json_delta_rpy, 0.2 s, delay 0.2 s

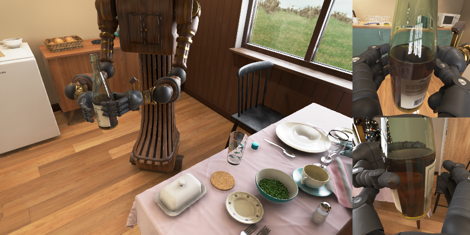R 694 -16 258, 50 86 2, 86 -50 -1, 110, tips 0 -65 145, 23 63 147, 0 63 147, -23 63 146. L 697 -7 283, 50 -87 -1, -87 -50 -1, 71, tips 0 46 145, 23 -43 146, 0 -43 146, -23 -43 146. Camera 1393 387 715, -83 -13 -55, -17 99 2

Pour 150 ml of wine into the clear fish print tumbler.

{"right": {"position": {"x": -15.6, "y": -27.6, "z": -0.6}}, "left": {"grip": 0.45}}
